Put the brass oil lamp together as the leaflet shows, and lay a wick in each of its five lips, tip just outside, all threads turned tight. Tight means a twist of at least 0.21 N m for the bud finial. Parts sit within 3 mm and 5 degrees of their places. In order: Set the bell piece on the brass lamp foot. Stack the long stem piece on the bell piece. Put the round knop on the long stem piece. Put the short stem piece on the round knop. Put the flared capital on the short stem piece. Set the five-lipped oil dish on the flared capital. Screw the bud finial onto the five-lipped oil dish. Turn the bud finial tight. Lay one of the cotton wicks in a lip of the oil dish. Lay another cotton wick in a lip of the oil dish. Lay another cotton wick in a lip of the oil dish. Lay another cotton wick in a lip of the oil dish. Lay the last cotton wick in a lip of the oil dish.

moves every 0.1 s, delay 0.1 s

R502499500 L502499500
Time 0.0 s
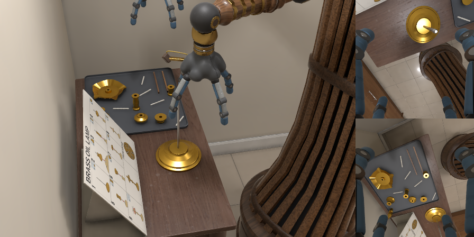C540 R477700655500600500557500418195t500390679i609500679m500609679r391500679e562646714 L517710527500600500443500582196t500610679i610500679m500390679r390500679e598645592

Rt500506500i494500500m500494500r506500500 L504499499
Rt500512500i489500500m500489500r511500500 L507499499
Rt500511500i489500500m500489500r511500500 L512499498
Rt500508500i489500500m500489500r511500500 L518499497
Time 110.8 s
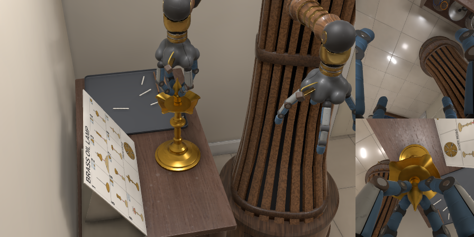C540 R498708541500600501447500585026t500478677i523500678m500523678r478500677e507671638 L600710501500600500401500514196t500610679i610500679m500390679r390500679e598651604

Rt500498500i501500499m500501499r499500499e492496502
R501499501499497500500t500498500i502500499m500501499r498500499
R501499501499486500500t500497500i503500499m500503499r497500499
R501499501500473500500t500498500e474483505
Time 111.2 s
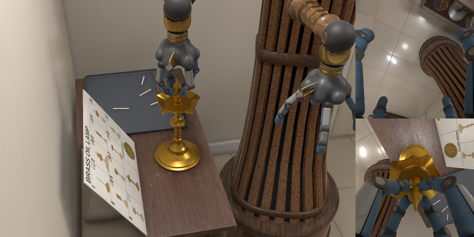C540 R498708541500600500444500583031t500475677i526500677m500526678r476500677e504669639 L600710501500600500401500514196t500610679i610500679m500390679r390500679e598651604

R501499501500460500500
R500499501500451500500t500498501i502500501m500502501r497500501e459468506
R500499501499448500500t500497501i503500501m500503501r497500502
R501499501500448499500t500496501m500503501r496500502e460463502
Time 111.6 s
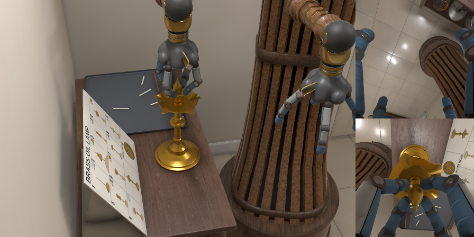C540 R498708540499600500408499539036t500473677i528500677m500528677r473500676e490659642 L600710501500600500401500514196t500610679i610500679m500390679r390500679e598651604

R502498501500453499500t500497501i502500501m500502501
R502498501500458499500e477476499
R501499501500457499500i501500501
R501499501500453499500
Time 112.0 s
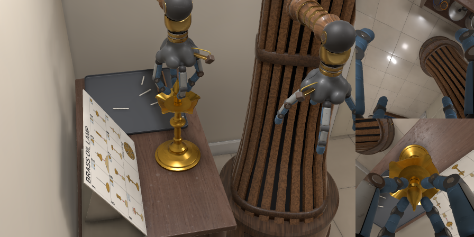C540 R498708540500600500403500475042t500469678i531500678m500531678r469500678e476645642 L600710501500600500401500514196t500610679i610500679m500390679r390500679e598651604

R501498501499449500500
R501499501499448500500e473462492
R501499501500449499500
R501498501500452499500
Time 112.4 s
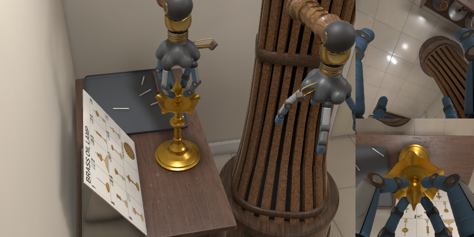C540 R498708541499600500454499411043t500469678i532500679m500531679r469500678e464630639 L600710501500600500401500514196t500610679i610500679m500390679r390500679e598651604

R501498501500454500500e490482494
R502499501500454500500e497495498
R502499501500454500500e500500499
R501499501500455500500e500501500
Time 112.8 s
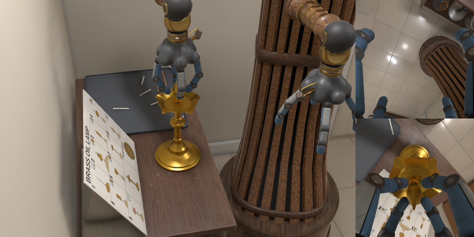C540 R498708540500600500525500403043t500469678i532500679m500531679r469500678e459622636 L600710501500600500401500514196t500610679i610500679m500390679r390500679e598651604

R501499501500455500500e500500499
R501499501500455500500e500500500
R501499501500454500500e501501499
R501499501500454500500e501502499
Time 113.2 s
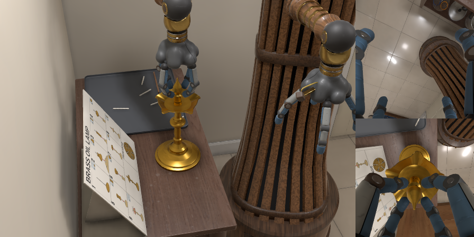C540 R498708541500600500576500435043t500469678i532500679m500531679r469500678e459621636 L600710501500600500401500514196t500610679i610500679m500390679r390500679e598651604

R502499501500455500500e500501499
R502499501500455500500e500500499
R501498501500454501500e500500500
R501499501499454501500e501501499
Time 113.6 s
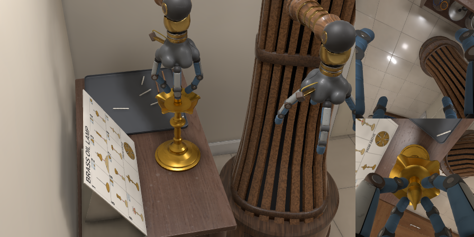C540 R498708541501600501600499508043t500469678i532500679m500531679r469500678e459622635 L600710501500600500401500514196t500610679i610500679m500390679r390500679e598651604

R502499501500455500500e500501500
R501499501500455500500e500500500
R501499501500454500500e500500500
R501499501500454500500e500501501
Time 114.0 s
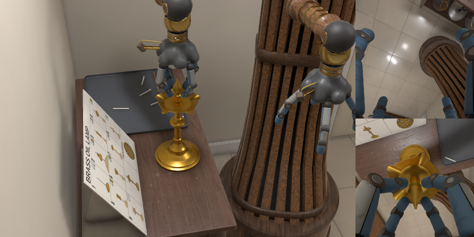C540 R498708541500600501577500564043t500469678i532500679m500531679r469500678e459622635 L600710501500600500401500514196t500610679i610500679m500390679r390500679e598651604

R502499501500456500500e501503501
R502499501500461500500e507512505
R501499501500468500500e512520508
R502499501500482500500e509515505
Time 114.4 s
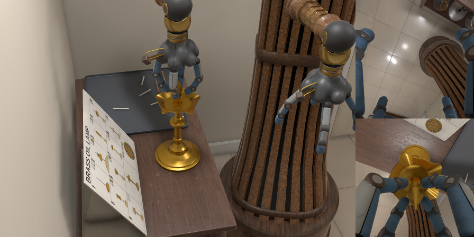C540 R498708540500600500512500599043t500469678i532500679m500531679r469500678e460624636 L600710501500600500401500514196t500610679i610500679m500390679r390500679e598651604

R502499502500494500500
R501499501
hold
hold
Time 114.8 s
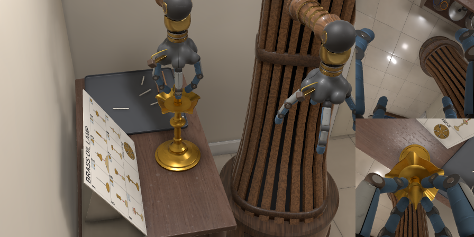C540 R498708541500600500495500600043t500469678i532500679m500531679r469500678e462627638 L600710501500600500401500514196t500610679i610500679m500390679r390500679e598651604

hold
Rt500504500i495500500m500495500r504500500e503506502
Re507512503
R502499501500501500500t500504500i495500500m500495500e508513503
Rt500504501i495500500m500495500r504500501e508512502
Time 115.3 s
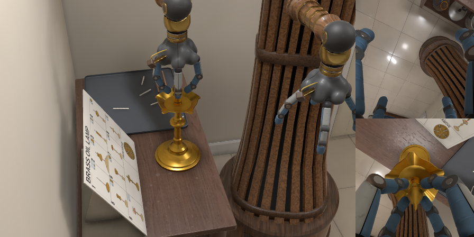C540 R498708541500600500495500600039t500471678i530500679m500529679r471500678e464630639 L600710501500600500401500514196t500610679i610500679m500390679r390500679e598651604

R501499501500501501500t500504501i495500500m500496500r504500501
R501499501500503501500t500504500r504500500
R501499501500514500500t500503498i493500497m500493497r505500497
R502499501500527500500t500501499i498500499m500497499r502500499e509513503
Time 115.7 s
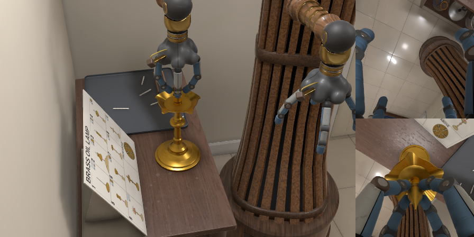C540 R498708541500600500497500600030t500476679i525500680m500525679r475500679e466633639 L600710501500600500401500514196t500610679i610500679m500390679r390500679e598651604

R502499500500540500500t500501500r502499500
R502499500500548500500i497501499r501499500
R502499501500552501500t500504498i492501496m499492496r506499497
R502499501500553501500t500506496i488501494m499488494r510500494
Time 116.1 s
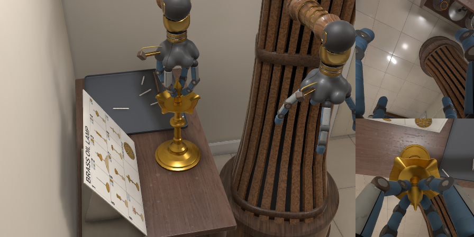C540 R498708541501600500552499585028t500477679i524499679m501525680r476500679e474643641 L600710501500600500401500514196t500610679i610500679m500390679r390500679e598651604

R503499501500553501500t500505497i490501495m499490495r508500496
R502499501500553501500i491501496m499492496r506500497e541538496
R502499500500553500500t500507496i488501494m499489494r510500495
R503499500500552500500t500508496i486502493m499487494r511500494
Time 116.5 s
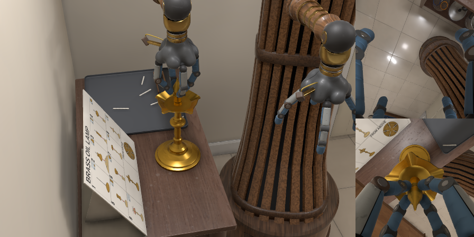C540 R498708541500600500598500521026t500477678i523499679m501523679r477500678e490659642 L600710501500600500401500514196t500610679i610500679m500390679r390500679e598651604

R503499500501550501500
R502498500501549501500t500509495i485502492m499486493r512501493
R502498500500548501500t500509496r512501494e522513491
R503498501500546501500e505502497
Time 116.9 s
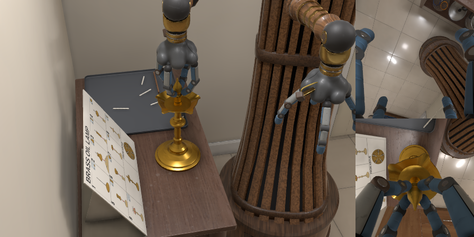C540 R498708541501600500584500446026t500477678i523498679m501523678r478500678e509672638 L600710501500600500401500514196t500610679i610500679m500390679r390500679e598651604

R503498501500546500500i485502492e499499498
R502498500500547500500e499500498
R502498500500548500500t500508496i486502493m499488494e499500498
R503498500500548500500e499500499
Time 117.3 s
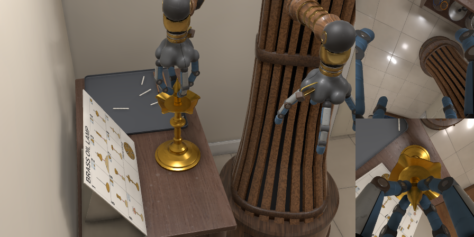C540 R498708541500600500528500404025t500477678i523498678m501522678r478500678e510673638 L599710501500600500401500514196t500610679i610500679m500390679r390500679e598651604

R503498500500547500500i487502494m499489495r511501495e499500499
R502498500500547500500e499500499
R502498500499548500500i488502494m500489495r510501495e499500499
R502499500499547500500t500507496e499500499
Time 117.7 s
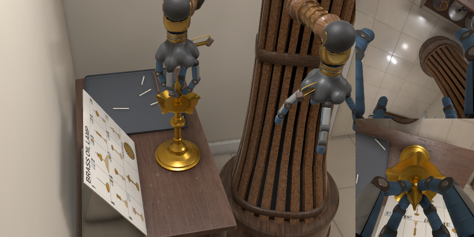C540 R498708541500600500457501410026t500477678i522499679m500523679r477500678e511673638 L600710501500600500401500514196t500610679i610500679m500390679r390500679e598651604

R502499500500546500500i489501495m500490495e499500499
R502498500500546500500e499500498
R502498500500545500500e500500499
R502498500500545500500t500508496i488501494m501488494r512501494e499500499
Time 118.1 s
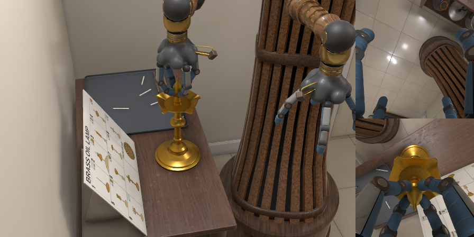C540 R498708541500600500408500461026t500477678i522499679m500523679r477500678e511673638 L600710501500600500401500514196t500610679i610500679m500390679r390500679e598651604

R502498500500546500500e499499500
R502498500499546501500e499499500
R502499500499545501500m500488494e499500500
R502498500500545500500e498500499
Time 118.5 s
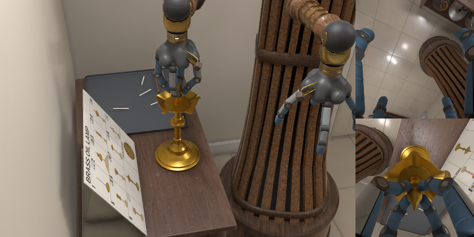C540 R498708541500600500405500530026t500478678i522499679m501523679r477500678e511673638 L600710501500600500401500514196t500610679i610500679m500390679r390500679e598651604

R502498500500541500500e498499499
R502498501500535500500e499499500
R502498501499523500500e499500500
R502498501499509500500t500507497r511500495
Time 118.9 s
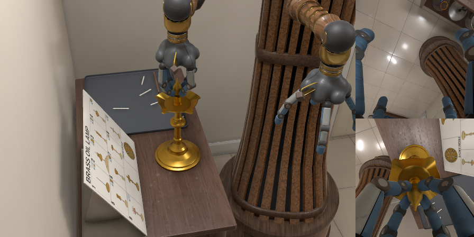C540 R498708541500600500435500576026t500478678i522499679m501523679r477501678e511673638 L600710501500600500401500514196t500610679i610500679m500390679r390500679e598651604

hold
hold
Rt500506497i489500495m500489495r509500496e493497500
Rt500503499i495500498m500495498r504500498e489494501
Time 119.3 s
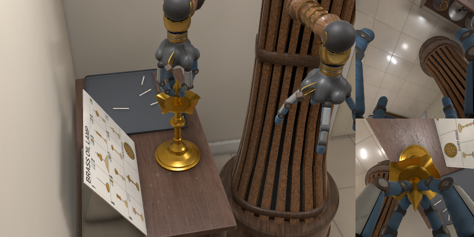C540 R498708541500600500446500584026t500478678i523499679m501523679r477501678e511673638 L600710501500600500401500514196t500610679i610500679m500390679r390500679e598651604

R502498500500499500500t500499500i501500500m500501500r499500500e488493502
Rt500499500e488493502
R501499501500499500500t500498500i501500500m500501500r499500500
R501499501500497500500t500498499i502500499m500501499r498500499
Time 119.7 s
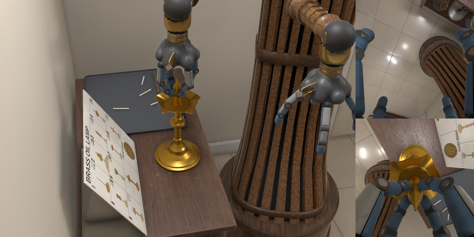C540 R498708540500600500446500584029t500477678i524500679m501526680r476501679e506671639 L600710501500600500401500514196t500610679i610500679m500390679r390500679e598651604

R501499501500486500500t500496499i504500499m500503499r496500499
R501499501500473500500t500493500i507500499m499507499r493499500e475484506
R501499501500460500500t500494501i506500500
R500499502499452500500m499504500r496499501e458468508
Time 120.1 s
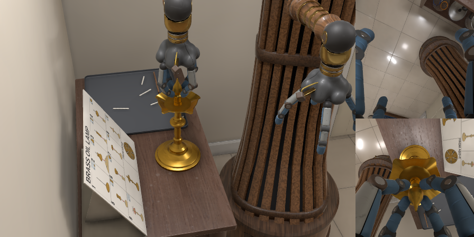C540 R498708540500600500429500570037t500472678i528500678m501529678r472501678e500667640 L600710501500600500401500514196t500610679i610500679m500390679r390500679e598651604

R501499502499448499500m500501501
R501498501500448499500e460463502
R501498501500453499500t500499500m500499500
R502498501500457499500e477476499
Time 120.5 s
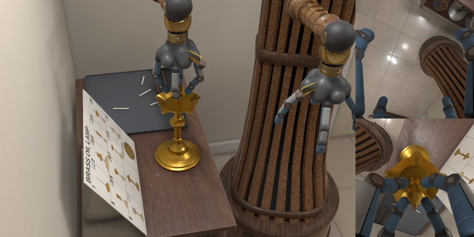C540 R498708541500600500400500501044t500469679i532500678m500533679r469500679e482652642 L599710501500600500401500514196t500610679i610500679m500390679r390500679e598651604

R502498501500457499500
R501499501500453500500
R500499501500449500500e471464493
R501499501500448499500
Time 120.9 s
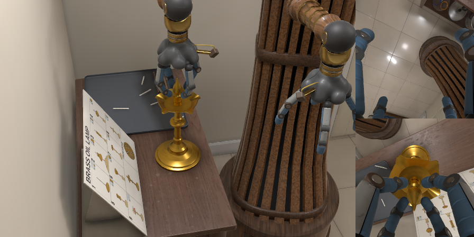C540 R498708541500600500423500437044t500468678i532500679m500532679r469500679e471640641 L600710501500600500401500514196t500610679i610500679m500390679r390500679e598651604

R501499501500449499500e475463490
R501499501500452499500
R501498500500454499500e487478493
R502498501500455500500e496493498
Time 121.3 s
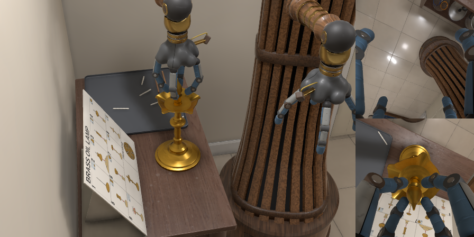C540 R498708541500600501490501401044t500468678i532500679m500532679r469500679e460624636 L599710501500600500401500514196t500610679i610500679m500390679r390500679e598651604

R502498501500455500500e499499500
R501499501500454500500e500500500
R501499501500453500500e500500500
R501499501500453500500e500501500
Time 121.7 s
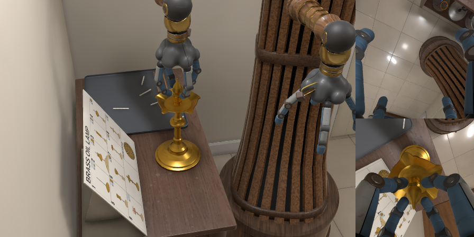C540 R498708540500600501556501417044t500468679i532500679m500532679r469500679e459622635 L600710501500600500401500514196t500610679i610500679m500390679r390500679e598651604

R501499501500453500500e500501500
R501499501500454500500e500500500
R502499501500455500500e500500500
R502499501500455500500e500501500
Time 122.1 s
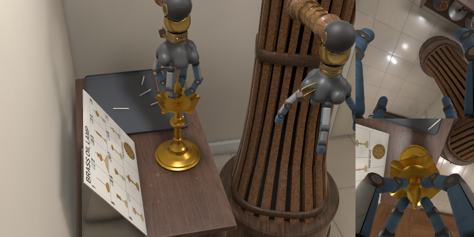C540 R498708541500600501594500467044t500468678i532500679m500532679r469500679e459622635 L600710501500600500401500514196t500610679i610500679m500390679r390500679e598651604

R502499501500454500500e500501501
R501499501499454500500e500499501
R501499501499455500500e500499501
R501499501500455500500e501502500
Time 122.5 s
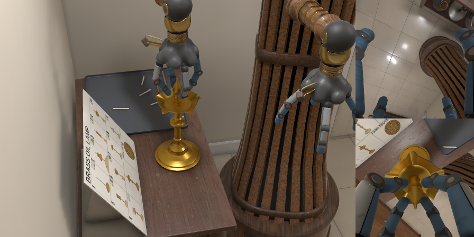C540 R498708540500600500590500544044t500468678i532500679m500532679r469500679e459621635 L600710501500600500401500514196t500610679i610500679m500390679r390500679e598651604

R501499501500454500500e501502500
R502499501500454500500e500501500
R502499501500456500500e502504502
R501499501499461500500e508513505
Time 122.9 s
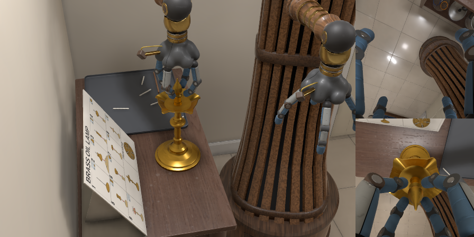C540 R498708541500600500540500592044t500468678i532500679m500532679r469500679e459622635 L600710501500600500401500514196t500610679i610500679m500390679r390500679e598651604

R501499501499469500500e511518508
R502499502500483501500e508514504
hold
hold
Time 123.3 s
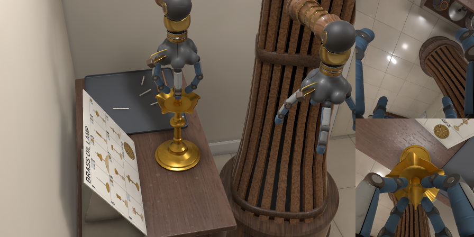C540 R498708540500600500497500600044t500468678i532500679m500532679r469500679e462627638 L600710501500600500401500514196t500610679i610500679m500390679r390500679e598651604

hold
Rt500505500i495500500m500495500r504500500e504506501
R501499501500501500500t500509500i491500500e507511503
Rt500504500i496500500m500495500r505500500e508512503
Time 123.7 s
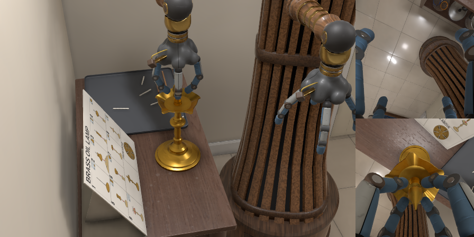C540 R498708540499600500495500600042t500469679i531500679m500531679r469500679e463629638 L600710501500600500401500514196t500610679i610500679m500390679r390500679e598651604

R502499501500501500500t500504500i495500500m500495500r505500500e508512503
Rt500503500m500495500r505500500e505508501
R502499501500503500500t500502499i497500498m500497498r503500498
R501499501500514500500t500507496i488500493m500488493r511500494
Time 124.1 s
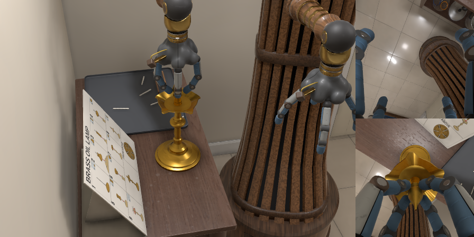C540 R498708541500600500497500600030t500476679i525500679m500525679r475500679e466633640 L600710501500600500401500514196t500610679i610500679m500390679r390500679e598651604

R501499501500527500500t500505496i490501494m500490494r508500495e508511502
R502499500500540500500t500507496i488501494m499488493r511500494
R502498500500548501500t500512494i481501490m499481489r518499490
R502498501500552501500t500517491i473501484m499473484r525499485
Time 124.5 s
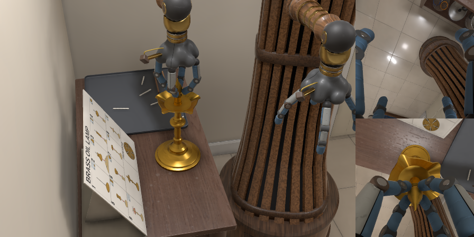C540 R498708541500600500535500594026t500478677i523499677m501524678r477501677e471639641 L600710501500600500401500514196t500610679i610500679m500390679r390500679e598651604

R502498501500553501500t500519489i470501482m499470482r528499483
R503498500500552500500t500518489i471501482m499471482r527499483e538538498
R503498500500552500500i472502483m499472483r526499484
R503498500500553501500t500517490i473502484m498473484r524499485
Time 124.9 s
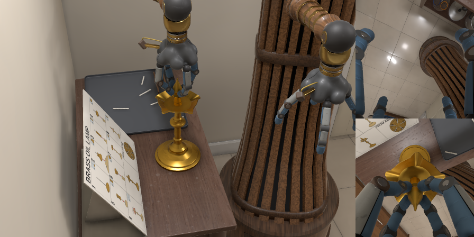C540 R498708541500600500592500540025t500479677i523499677m501523677r478500676e485655643 L600710501500600500401500514196t500610679i610500679m500390679r390500679e598651604

R503498500500552501500m498474484
R503498500500550500500e544530487
R503498500500547500500t500516491i474502485m498475485r523499486e538524486
R503498500501546500500e520512490
